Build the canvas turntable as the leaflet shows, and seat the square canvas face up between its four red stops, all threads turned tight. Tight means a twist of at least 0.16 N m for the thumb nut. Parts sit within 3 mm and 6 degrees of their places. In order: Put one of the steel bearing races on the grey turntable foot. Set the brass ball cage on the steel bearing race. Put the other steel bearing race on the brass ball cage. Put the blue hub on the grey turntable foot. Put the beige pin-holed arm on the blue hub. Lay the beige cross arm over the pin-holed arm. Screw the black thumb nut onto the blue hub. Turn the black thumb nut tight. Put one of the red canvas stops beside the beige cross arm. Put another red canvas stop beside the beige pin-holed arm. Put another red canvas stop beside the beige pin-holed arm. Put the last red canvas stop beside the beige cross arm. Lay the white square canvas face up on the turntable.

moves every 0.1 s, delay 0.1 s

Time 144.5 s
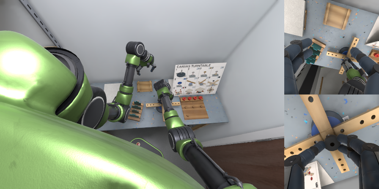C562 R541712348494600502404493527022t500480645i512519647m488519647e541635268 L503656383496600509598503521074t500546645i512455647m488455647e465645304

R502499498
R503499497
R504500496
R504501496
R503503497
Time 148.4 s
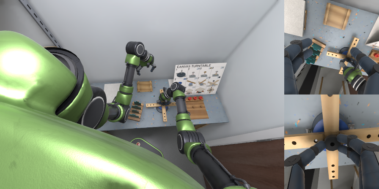C562 R541716347506600499600494497021t500481645i512518646m488518646e551638263 L503656383496600509598502521074t500546645i512455647m488455647e465645304

R502499498501568500500
R502499498502567499500
R503499498502564499500
R502498498502552499500
R502498498502538499500
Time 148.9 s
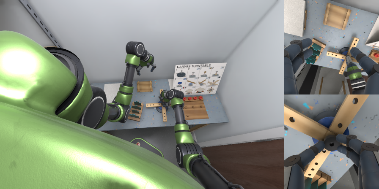C562 R541716347502600494553493416021t500479645i512517646m488517646e549644250 L503656383496600509598503521074t500546645i512455647m488455647e465645304

R502498498501522499500
hold
hold
hold
hold
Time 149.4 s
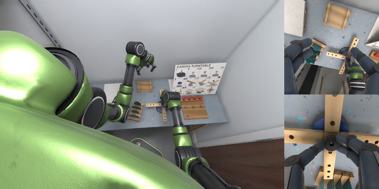C562 R541716347500600494521494402021t500479645i512517646m488517646e548645248 L503656383496600509598503521074t500546645i512455647m488455647e465645304

R500499498500500500500
hold
hold
hold
R501498498t500514495i500490496m500490496
R502498498501497498500t500502499i500498499m500498499
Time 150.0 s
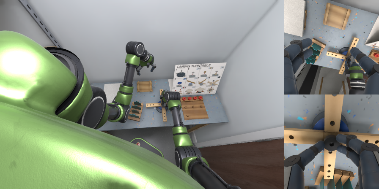C562 R541716347499600494520494402021t500479645i512517646m488517646e548645248 L503656383495600509598503521074t500546645i512455647m488455647e465645304

R502498497502490498500t500499500i500501500m500501500
R502499497502480499500t500498500i500503500m500502500
R501499497503464501500t500498500i500504500m500503500
R501500497503449502500t500495500i500508500m500507500
R500499498504438503500t500495499m500507500
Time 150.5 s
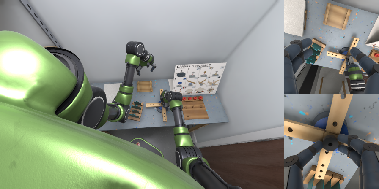C562 R542716347501600496546496411029t500474646i512520646m488520646e549645248 L503656383496600509598502521074t500546645i512455647m488455647e465645304

R500499499503432503500t500496499m500506500
R500498501503430502500t500499500i500503500
R500498500501429501500t500501500
R500497500500429500500
R499497499500429499500
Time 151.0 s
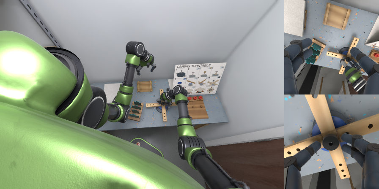C562 R541716347501600500599499490039t500471645i512527647m488527646e552640259 L503656383495600509598503521074t500546645i512455647m488455647e465645304

R499498498501429497500
R499498497501428496500
R500498497501428496500
R501498498501429497500
R502498498501429498500
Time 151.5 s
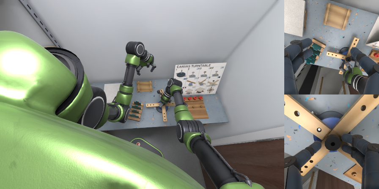C562 R541716347503600505559495581039t500471645i512527647m488527646e550630275 L503656383495600509598503521074t500546645i512455647m488455647e465645304

R502498498500429499500
R502498498500429499500
R502498498499429499500
R501499499499428498500
R501499499499428497500
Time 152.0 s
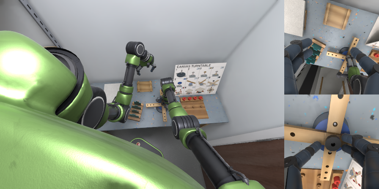C562 R542716346497600505461494592039t500471645i512527647m488527646e544626280 L503656383496600509598503521074t500546645i512455647m488455647e465645304

R500499499499429496500
R500499499499429495500
R500499500499429495500
R500499500500428496500
R501499499501429497500
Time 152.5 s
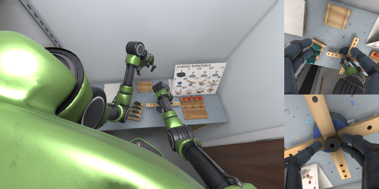C562 R542716347498600500401498512039t500471645i512527647m488527646e540634269 L503656383496600509598502521074t500546645i512455647m488455647e465645304

R501500499502429499500
R501500499502430500500
R500500499502432500500
R500499500502443500500
R500499500502457500500
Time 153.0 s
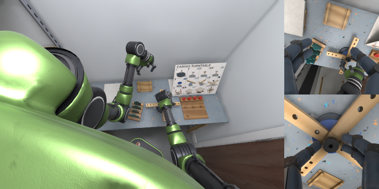C562 R542716347500600498438499422039t500471645i512527647m488527646e544644251 L503656383496600509598503521074t500546645i512455647m488455647e465645305

R500499501502474500500
hold
hold
hold
hold
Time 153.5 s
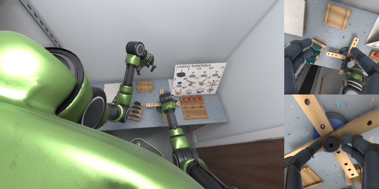C562 R542716347500600500464500407039t500471645i512527647m488527646e546645246 L503656383496600509598503521074t500546645i512455647m488455647e465645304

Rt500505500i500495500m500495500
hold
R501499498500501501500i500495500
R501499498500502500500t500504500i500495500m500495500
R501499498500510500500t500504500i500495500m500495500
R500500499500520500500t500499500i500495500
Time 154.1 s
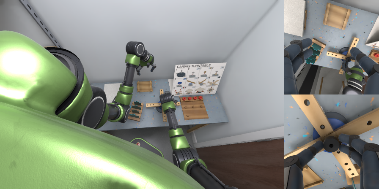C562 R542716347500600500463500407028t500476645i512521647m488521646e546645246 L503656383496600509598503521074t500546645i512455647m488455647e465645304

R500500498500537500500t500499500i500495500m500499500
R500500498500552500500i500495500m500501500
R500499499500564500500i500495500
R500499500500569499500i500500499m500499500
R500498500500571500500t500510497i500495498m500492498
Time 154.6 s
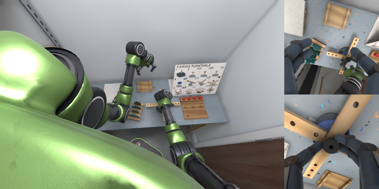C562 R542717347499600500414499448026t500475646i512515647m488521647e543643253 L503656383495600509598503521074t500546645i512455647m488455647e465645305

R500498500500571500500t500518493i500488495m500485495
R501498499500571502500t500523490i500483493m500481493
R502498499500571503500t500520492m500481493
R502497499501571504500t500520492i500483493m500480492
R502497498501571503500
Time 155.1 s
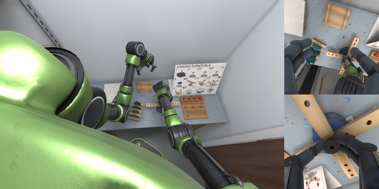C562 R542717347497600502412496547020t500480644i512514646m488520647e540633271 L503656383496600509598502521074t500546645i512455647m488455647e466645304

R502497498501572502500
R502497498500572501500
R502497498500572501500
R503497498500572501500
R503497497499572501500
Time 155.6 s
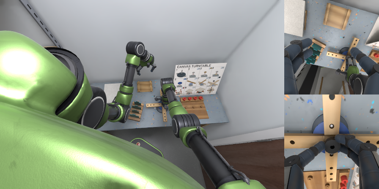C562 R541717346501600506496494600020t500480644i512515646m488520647e545625281 L503656383496600509598502521074t500546645i512455647m488455647e466645304

R503498497499572501500
R503498497498572503500
R503498496498572504500
R503498496498572505500
R503498495498571505500
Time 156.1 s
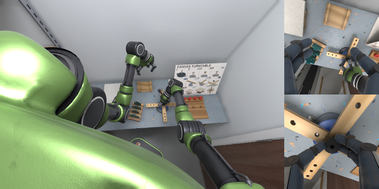C562 R541717347503600502584496554020t500480644i512514646m488520647e551630274 L503656382496600509598502521074t500546645i512455647m488455647e466645303

R502498495499571504500
R501498494500572503500
R501498494501572502500t500521491i500484493m500482493
R500498494501572501500
R499498494501570501500
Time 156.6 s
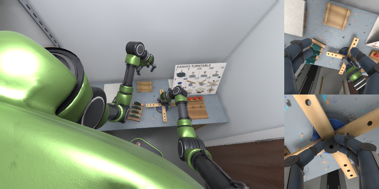C562 R542717347501600499589499455020t500479644i512513646m488518646e552641256 L503656382495600509598503521074t500546645i512455647m488455647e465645303

R499498495502566500500
R498498496502555500500
R498498496502542500500
R497497497502525501500
hold
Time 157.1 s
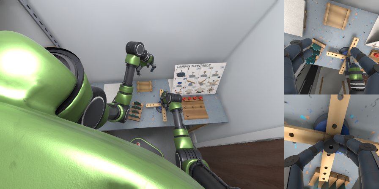C562 R542717347500600499527499404020t500478644i512513646m488518646e548646245 L503656383495600509598503521074t500546645i512455647m488455647e465645304

R497497498501504500500
Ri500486494
hold
hold
R499499498500500500500
hold
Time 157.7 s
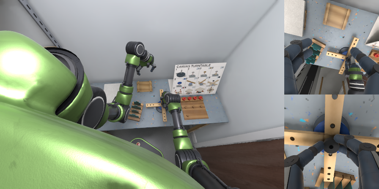C562 R542717347500600500521500402020t500479644i512513646m488518646e548646244 L503656383495600509598503521074t500546645i512455647m488455647e465645304

hold
hold
R498498498t500515494i500491496m500489496
R497497498501498501500t500504499i500498499m500497499
R497497498501490501500t500499500i500501500m500501500
R497497498501480501500t500498500i500502500m500502500
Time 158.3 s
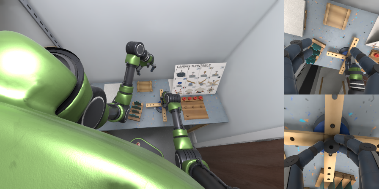C562 R542717347500600499521499402021t500478644i512513646m488519646e548646245 L503656383495600509598503521074t500546645i512455647m488455647e465645304

R497497498501464501500t500497500i500503500m500503500
R498498498501450500500t500495500i500507500m500507500
R499498499501439500500t500494500i500512500
R500498500501433501500t500495500i500511500m500505500
R500498500500430501500t500499500i500506500
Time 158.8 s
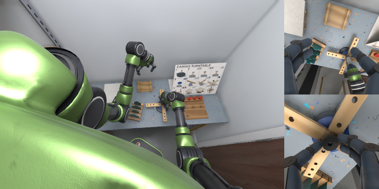C562 R542716347501600500567499426034t500471645i512521646m488524647e550645249 L503656383496600509598502521074t500546645i512455647m488455647e465645305

R500498500500428501500t500502500
R500497499500428500500
R499497499500428499500
R499498498500429497500
R499498497501429496500
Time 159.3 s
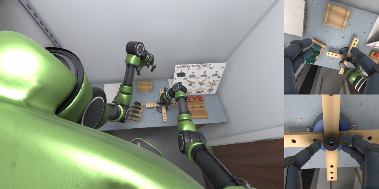C562 R541716347501600501598498520039t500471645i512527646m488527647e552636266 L503656383495600509598503521074t500546645i512455647m488455647e465645304

R500498497501429497500
R500498497501429498500
R501498498500428498500
R501498498500428499500
R502498498500428499500
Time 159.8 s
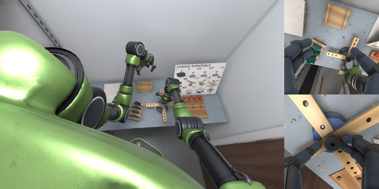C562 R541716347501600506532494595039t500471645i512527646m488527647e548626280 L503656383496600509598503521074t500546645i512455647m488455647e465645304

R502499498500429499500
R501499498499429498500
R501499499499429497500
R501499499498428496500
R500499499499428496500
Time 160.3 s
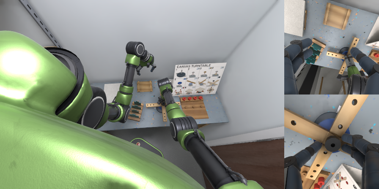C562 R542716347496600504434495575039t500471645i512527646m488527647e542628277 L503656383496600509598503521074t500546645i512455647m488455647e465645304

R500499499499428495500
R500499499501428496500
R501500499501428497500
R501500499501428499500
R501500499502429500500
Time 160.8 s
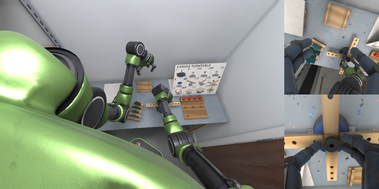C562 R542716347499600499402499480039t500471645i512527646m488527647e541639261 L503656383496600509598502521074t500546645i512455647m488455647e465645304

R500500500502431500500
R500500500503442500500
R500499501503456500500
R500499500502473501500
hold
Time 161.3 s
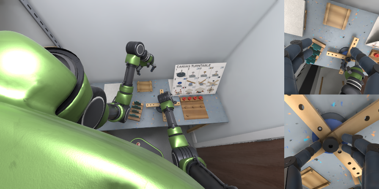C562 R542716347501600500457500410039t500471645i512527646m488527647e545645247 L503656383496600509598503521074t500546645i512455647m488455647e465645305

hold
hold
hold
Rt500501500i500498500m500497500
Rt500504500i500495500m500495500
Rm500495500
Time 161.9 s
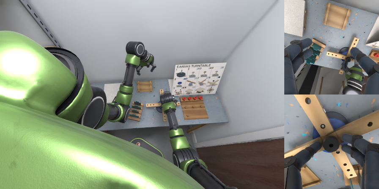C562 R542716347500600500467500406037t500472645i512526646m488526647e546646246 L503656383496600509598503521074t500546645i512455647m488455647e465645304

R500499499500502500500t500504500i500496500m500495500
R500499499500509500500t500504500i500496500m500495500
R500500498500520500500t500499500i500496500m500495500
R500500498500538500500i500496500m500495500
R501500498500553500500i500496500m500495500
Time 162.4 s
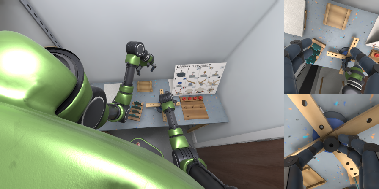C562 R542716347500600500455500411027t500475645i512520646m488519647e545645246 L503656383495600509598503521074t500546645i512455647m488455647e465645304

R501499499500564499500i500496500m500500499
R501498500500569499500i500496500m500500499
R501498500500571500500t500499500i500496500
R501498500500572501500t500503499i500498499m500495499
R502498499500572502500t500513497i500492497m500488497
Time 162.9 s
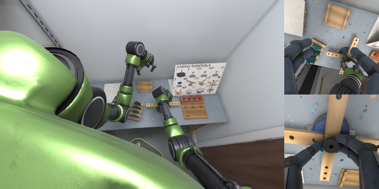C562 R542717347499600501401499484027t500473645i512515647m488520647e541640259 L503656383496600509598503521074t500546645i512455647m488455647e465645304

R502498498500572503500t500521493i500486494m500481494
R503498498500572503500t500520492i500484493m500480492
R502498497501572503500t500519492i500482492m500478491
R502498497500572502500
R502498497500572501500
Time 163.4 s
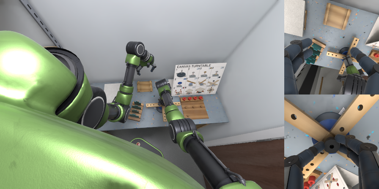C562 R541717347497600505437494577020t500479644i512514646m488519647e542629276 L503656383496600509598502521074t500546645i512455647m488455647e466645304

R502498497499572501500t500518493m500477491
R502498497499572501500
R502498496499572501500
R502498496499572502500
R502498496498572503500
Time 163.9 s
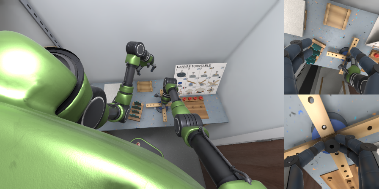C562 R541717347503600505535494594020t500479644i512515646m488519647e547625281 L503656382496600509598502521074t500546645i512455647m488455647e466645303

R502498496498572504500
R502498496498572505500
R501498496499572505500
R501498495500572504500
R500498495500572503500
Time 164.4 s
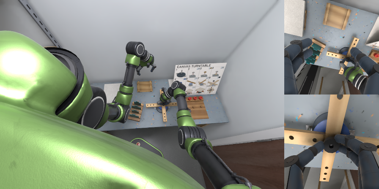C562 R542717347502600500599498517020t500479644i512514646m488518647e552634268 L503656382496600509598503521074t500546645i512455647m488455647e465645303

R500498495501572502500
R499498495501572502500t500520492i500484493m500480492
R498498496502569501500
R498498496502566501500
R498498497502555500500
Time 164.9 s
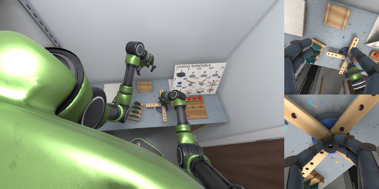C562 R542717347500600498565499424020t500477644i512513646m488517647e550644250 L503656383495600509598503521074t500546645i512455647m488455647e465645304

R498498498502543500500
R498498499502526500500
R498498499
R498498499501505500500
hold
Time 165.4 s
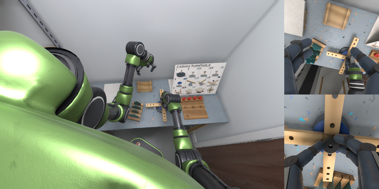C562 R542717347500600500522500402020t500477644i512513646m488517647e548646245 L503656383495600509598503521074t500546645i512455647m488455647e465645304

hold
hold
R500499499500500500500
Ri500486494
hold
R499499499
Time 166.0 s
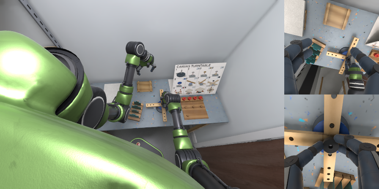C562 R542717347500600499520499402020t500477644i512513646m488517647e548646245 L503656383495600509598503521074t500546645i512455647m488455647e465645304

R500499499500500500500
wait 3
R499498499501499500500t500517494i500489496m500484494
R498498499502497500500t500507498i500496498m500494498
R498498499502490500500t500499500i500501500m500501500
R498498498501480501500t500498500i500502500m500502500
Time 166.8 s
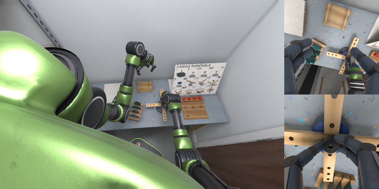C562 R542717347500600499521499402021t500477644i512513646m488517647e548646245 L503656383495600509598503521074t500546645i512455647m488455647e465645304

R498498498500464501500t500497500i500502500m500503500
R499498498500450500500t500496500i500503500m500504500
R499498499500439500500t500494501i500511500m500508500
R500497500501432501500t500494501i500513500
R500497500501429501500t500497501i500509500
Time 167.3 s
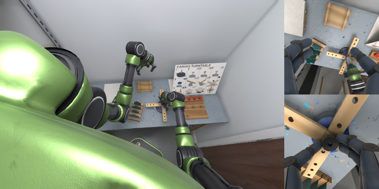C562 R542717347501600499568499426032t500472645i512519646m488522647e550644249 L503656383496600509598502521074t500546645i512455647m488455647e465645304

R500498500500428501500t500502500i500503500
R500498499500428500500t500504500
R500498498500428498500
R500498497500428497500
R500498497501428496500
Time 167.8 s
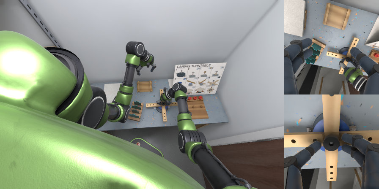C562 R541717347501600501598498522039t500471645i512527646m488527647e552636267 L503656383495600509598503521074t500546645i512455647m488455647e465645304

R500498497501428497500
R500498497501428497500
R501498497500428498500
R502498497500428498500
R502498498499427499500
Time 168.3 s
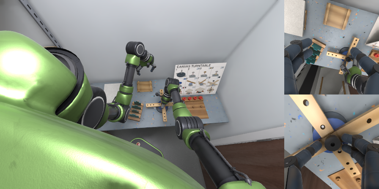C562 R541716347501600506530494595038t500472645i512527646m488527647e548626280 L503656383496600509598503521074t500546645i512455647m488455647e465645304

R502499498499427499500
R501499499499427498500
R501499498499428497500
R501499499499428496500
R501499499499428495500
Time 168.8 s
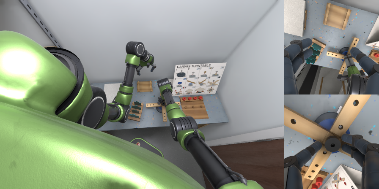C562 R542716347496600504431494572038t500472645i512527646m488527647e542628277 L503656383496600509598503521074t500546645i512455647m488455647e465645304

R501499499500428495500
R501499499501428496500
R501499499501428497500
R501500499501427498500
R500500499502428499500
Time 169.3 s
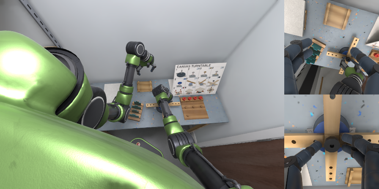C562 R542716347499600499403499476038t500472645i512527646m488527647e541639260 L503656383496600509598502521074t500546645i512455647m488455647e465645304

R500500499502430500500
R500499500502441501500
R501499501502455501500
R501499501503472501500
hold
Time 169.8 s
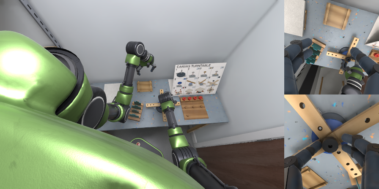C562 R542717347500600499461499408038t500472645i512527646m488527647e545645247 L503656383496600509598503521074t500546645i512455647m488455647e465645305

hold
hold
R500499499500500500500
hold
Rt500505500i500495500m500494500
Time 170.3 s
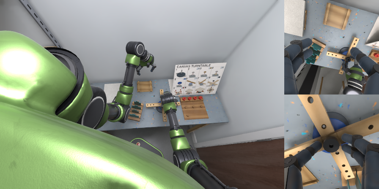C562 R542717347500600501473501404038t500472645i512527646m488527647e546646245 L503656383496600509598503521074t500546645i512455647m488455647e465645304

hold
R500500498500501500500t500505500i500495500m500494500
Rt500502500i500495500m500494500
R500500498500504500500t500499500i500495500m500494500
R500499498500512500500i500495500m500494500
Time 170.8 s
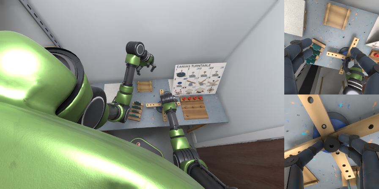C562 R542717347500600500472500404027t500476646i512521646m488520647e546646245 L503656383496600509598503521074t500546645i512455647m488455647e465645304

R500499498500525500500i500495500m500499499
R500499499500543500500i500495500
R500499500500558500500t500501500i500495500m500500499
R501499500500567500500i500495500
R501499500500571499500i500501500m500499500
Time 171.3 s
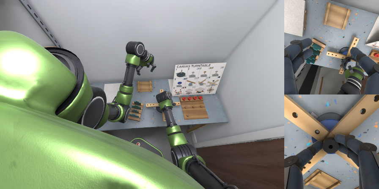C562 R542717347499600500428499431025t500475646i512514647m488519647e544644250 L503656383495600509598503521074t500546645i512455647m488455647e465645305

R501499500500572499500t500508497i500495498m500493498
R501498500500572500500t500517494i500489495m500486495
R501498500500572502500t500523490i500482492m500480492
R502498500501572503500t500521491
R502498500501573503500t500520492m500480492
